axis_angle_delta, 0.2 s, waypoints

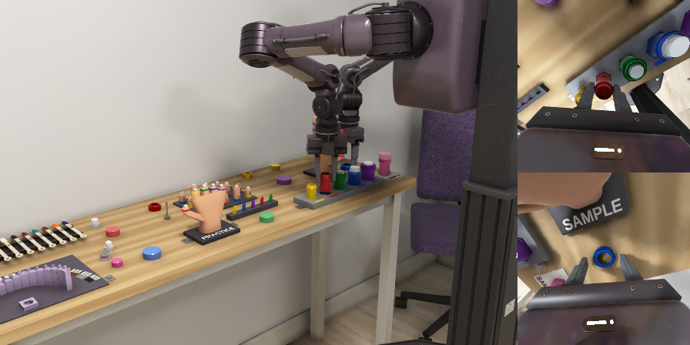R 506 -186 790, 0 0 -100, 97 -23 0, 60. L 368 76 829, 0 0 -100, -64 -77 0, 34. Base. Camera -686 1259 1364, 71 -63 -31, -66 -75 -1

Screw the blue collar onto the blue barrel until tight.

right position: 0.0 0.0 -1.2; rotation: -0.28 -0.48 -0.83 0.2
left position: -0.1 0.0 -0.8; gripper: 3.0
base: 0.0 0.0 0.0
